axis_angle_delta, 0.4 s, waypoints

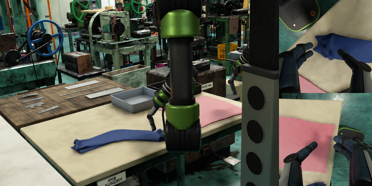R 412 -264 90, 4 2 -100, -95 -32 -5, 41, tips 0 -30 145, 12 28 146, -12 28 147. L 348 154 44, 4 6 -100, 54 84 7, 62, tips 0 40 146, 12 -39 146, -12 -39 147. Base. Camera -782 717 581, 88 -37 -29, -40 -91 -7

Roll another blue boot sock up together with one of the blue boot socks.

right position: 0.0 0.0 0.0; gripper: 4.1; thumb: 0.0 -0.1 0.0; index: 0.0 0.0 0.0; middle: 0.0 0.1 0.0
left position: 0.2 0.2 -2.6; rotation: -0.90 -0.44 0.02 0.1; gripper: 6.2; thumb: 0.0 0.1 0.0; index: 0.0 0.0 0.0; middle: 0.0 -0.1 0.0
base: 0.0 0.0 0.0
